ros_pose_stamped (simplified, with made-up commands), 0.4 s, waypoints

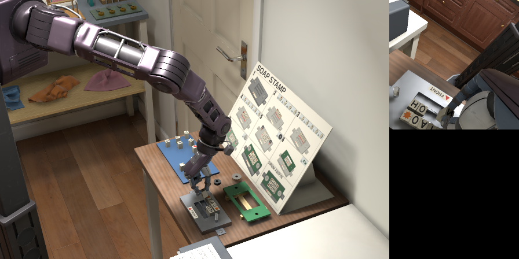R 276 -467 73, 9 -22 -97, -86 47 -19, 3, tips 12 28 104, 13 49 105, 5 38 53, -8 35 48, -18 34 44. Base. Camera -658 -1270 1140, 61 54 -57, 65 -76 -3
pose: {position: {x: 0.2760, y: -0.4672, z: 0.0730}, orientation: {x: 0.503, y: -0.856, z: 0.121, w: 0.017}}
gripper: {position: 0.0031}
thumb: {thumb_x: 0.0124, thumb_y: 0.0278, thumb_z: 0.1042}
index: {index_x: 0.0132, index_y: 0.0494, index_z: 0.1053}
middle: {middle_x: 0.0055, middle_y: 0.0376, middle_z: 0.0528}
ring: {ring_x: -0.0082, ring_y: 0.0346, ring_z: 0.0480}
little: {little_x: -0.0180, little_y: 0.0337, little_z: 0.0437}
base: {forward: 0.0000, left: 0.0000, turn_left: 0.000}

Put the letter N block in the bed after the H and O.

pose: {position: {x: 0.2708, y: -0.4738, z: 0.0484}, orientation: {x: 0.529, y: -0.839, z: 0.126, w: 0.021}}
gripper: {position: 0.0000}
thumb: {thumb_x: 0.0143, thumb_y: 0.0385, thumb_z: 0.1006}
index: {index_x: 0.0149, index_y: 0.0379, index_z: 0.1013}
middle: {middle_x: 0.0054, middle_y: 0.0376, middle_z: 0.0526}
ring: {ring_x: -0.0083, ring_y: 0.0347, ring_z: 0.0477}
little: {little_x: -0.0177, little_y: 0.0337, little_z: 0.0437}
base: {forward: 0.0000, left: 0.0001, turn_left: 0.000}
